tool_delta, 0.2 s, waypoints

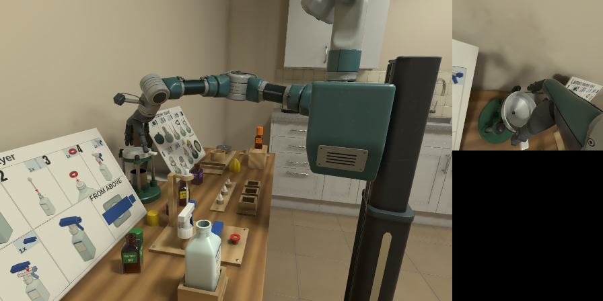R -298 233 861, -1 100 1, -71 -2 71, 96, tips 15 -12 123, 24 106 124, 6 106 125, -10 40 64, -22 40 57. Base. Camera 420, 1 27 96, 100 -3 0

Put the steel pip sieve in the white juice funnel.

R466503484500500502487t500511501i500485501m500489500r500499501l501499502 B500500500
